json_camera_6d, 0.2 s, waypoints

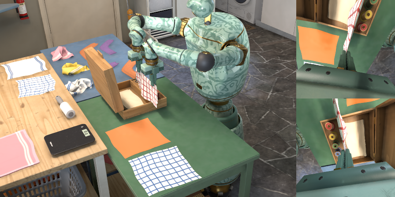R -48 -161 2090, 4 86 51, -88 27 -38, 2. L 28 -79 1953, 7 85 53, 88 -30 37, 2. Base. Camera 1966, -5 -85 -52
{"right": {"position": [-0.048, -0.161, 2.090], "rotation": [0.468, 0.431, -0.772, -0.883, 0.270, -0.384], "gripper": 0.002}, "left": {"position": [0.028, -0.079, 1.953], "rotation": [-0.471, -0.442, 0.764, 0.880, -0.301, 0.368], "gripper": 0.002}, "base": [0.000, 0.000, 0.000]}

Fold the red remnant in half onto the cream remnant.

{"right": {"position": [-0.048, -0.160, 2.090], "rotation": [0.468, 0.432, -0.771, -0.883, 0.271, -0.384], "gripper": 0.003}, "left": {"position": [0.028, -0.078, 1.952], "rotation": [-0.465, -0.442, 0.767, 0.883, -0.291, 0.367], "gripper": 0.003}, "base": [0.000, -0.044, 0.001]}
